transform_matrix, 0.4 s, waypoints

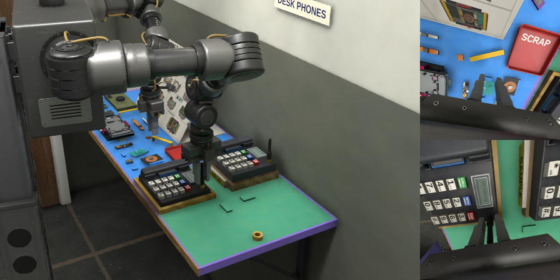R 405 -61 64, 0 0 -100, 96 28 0, 21. L 330 279 77, 0 0 -100, 19 -98 0, 24. Base. Camera 27 -1367 881, 26 85 -45, 96 -30 0
right matrix: -0.283 0.959 0.003 0.405 0.959 0.283 -0.004 -0.061 -0.005 0.002 -1.000 0.064; gripper: 0.021
left matrix: 0.981 0.195 0.004 0.330 0.195 -0.981 0.001 0.279 0.004 0.000 -1.000 0.077; gripper: 0.024
base: 0.000 0.000 0.000

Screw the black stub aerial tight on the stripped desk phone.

right matrix: -0.542 0.840 0.003 0.405 0.840 0.542 -0.004 -0.060 -0.005 0.000 -1.000 0.063; gripper: 0.002
left matrix: 0.982 0.188 0.003 0.331 0.188 -0.982 0.001 0.279 0.003 0.000 -1.000 0.078
